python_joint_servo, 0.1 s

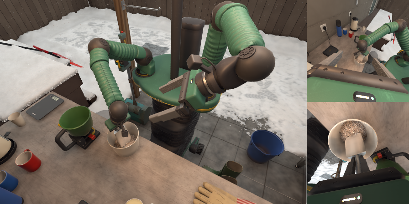R joints 14 54 60 94 124 -90 -12, 451 -101 1041, -15 -42 -90, 96 -28 -2, 18. L joints 31 6 3 87 51 95 83, 462 181 1383, 24 -75 -62, -94 -33 3, 110. Torso joints 725. Base. Camera 753 383 1750, -55 -43 -71, -56 83 -6
right.servo_j([0.243, 0.944, 1.053, 1.637, 2.163, -1.569, -0.212])
right.gripper.move(0.018)
left.servo_j([0.534, 0.107, 0.052, 1.522, 0.883, 1.663, 1.455])
left.gripper.move(0.110)
torso.move(0.725)
base.move(0.000, 0.000, 0.000)

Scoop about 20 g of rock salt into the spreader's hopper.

right.servo_j([0.214, 0.966, 1.043, 1.609, 2.159, -1.572, -0.206])
right.gripper.move(0.000)
left.servo_j([0.534, 0.110, 0.052, 1.520, 0.883, 1.664, 1.455])
